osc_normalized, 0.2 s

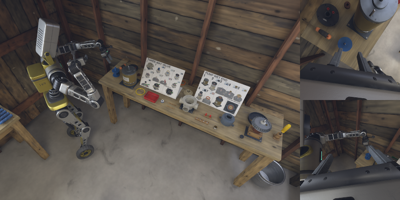R 237 -158 531, 35 89 -29, 94 -30 19, 110. L 583 120 210, 29 -26 -92, -66 -76 0, 46. Base. Camera 39 -1395 1352, 38 55 -75, 83 -55 2

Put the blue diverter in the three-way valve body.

[0.000, 0.000, 0.000, 0.000, 0.000, 0.000, -1.00, 0.178, -0.034, -0.099, 0.000, 0.000, -0.208, 0.17, 0.000, 0.000, 0.000]
